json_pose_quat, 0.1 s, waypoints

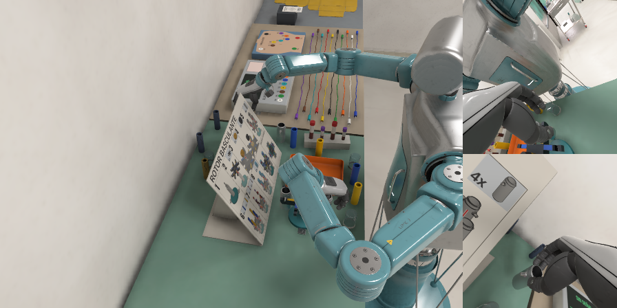R 667 -252 128, 4 0 -100, 99 -10 4, 24, tips 15 27 124, 23 65 125, 6 67 125. L 329 180 151, 1 -13 -99, 86 51 -5, 36, tips 15 -21 124, 24 -72 126, 7 -73 125. Base. Camera 376 916 1020, 22 -70 -68, -97 -25 -6
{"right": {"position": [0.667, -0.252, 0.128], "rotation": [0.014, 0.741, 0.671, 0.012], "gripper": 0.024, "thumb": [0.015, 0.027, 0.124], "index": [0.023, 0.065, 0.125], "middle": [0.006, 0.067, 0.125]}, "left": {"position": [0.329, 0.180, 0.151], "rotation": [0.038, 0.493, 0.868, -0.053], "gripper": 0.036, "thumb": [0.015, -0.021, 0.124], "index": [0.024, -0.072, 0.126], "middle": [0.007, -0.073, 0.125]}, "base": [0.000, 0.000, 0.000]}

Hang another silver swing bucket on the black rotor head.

{"right": {"position": [0.584, -0.225, 0.175], "rotation": [0.009, 0.645, 0.764, 0.015], "gripper": 0.009, "thumb": [0.015, 0.040, 0.121], "index": [0.023, 0.059, 0.124], "middle": [0.006, 0.060, 0.123]}, "left": {"position": [0.328, 0.179, 0.152], "rotation": [0.039, 0.497, 0.865, -0.054], "index": [0.024, -0.073, 0.126]}}
